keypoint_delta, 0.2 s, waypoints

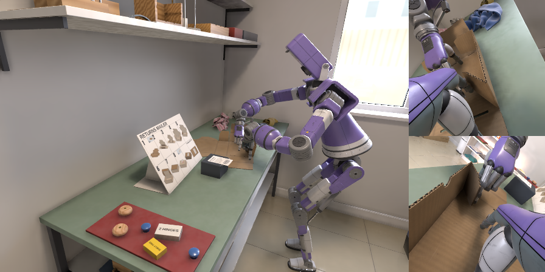R 255 598 1473, 0 100 0, -20 0 -98, 75, tips 15 -15 122, 15 108 123, 6 44 74, -10 40 66. L 281 582 1308, 0 100 2, 1 2 -100, 73, tips 15 12 123, 15 -108 123, 6 -44 75, -10 -40 66. Base. Camera 1410, 1 34 94, 100 -2 0

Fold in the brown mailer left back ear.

R501518502499501484505500514t496508501i500494502m500500499r500500499 L484496468512500506486500493t500497501i500512503r500500500 B500500500
